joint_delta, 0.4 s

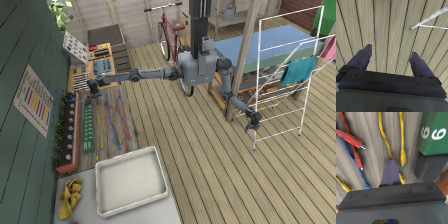R joints -7 106 -93 18 21 80 -83, 52 -967 817, -10 -13 -99, 24 -96 11, 0. L joints 14 4 20 84 -8 -99 -12, 495 390 441, 0 0 -100, 0 100 0, 94. Torso joints 104. Base. Camera 1432 -494 1976, -67 8 -74, 20 98 -9

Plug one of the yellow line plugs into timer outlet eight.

R500507493520515490511500 L500501502500499499499500 B500500500
